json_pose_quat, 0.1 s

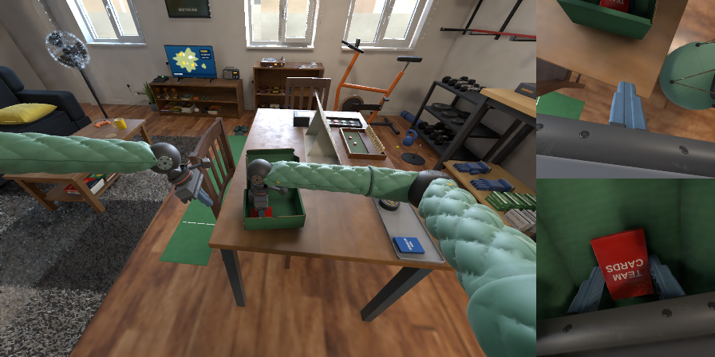R 665 28 19, 1 0 -100, -100 -6 0, 57. L 609 206 135, 2 -43 -90, -100 -6 0, 0. Base. Head 0 40. Camera 148 3 642, 76 0 -65, 0 -100 0
{"right": {"position": [0.665, 0.028, 0.019], "rotation": [0.000, -0.728, 0.685, -0.003], "gripper": 0.057}, "left": {"position": [0.609, 0.206, 0.135], "rotation": [0.151, 0.709, -0.670, 0.159], "gripper": 0.000}, "base": [0.000, 0.000, 0.000], "head": [-0.002, 0.700]}

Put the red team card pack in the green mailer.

{"right": {"position": [0.666, 0.028, 0.020], "rotation": [0.000, -0.729, 0.685, -0.004], "gripper": 0.071}}
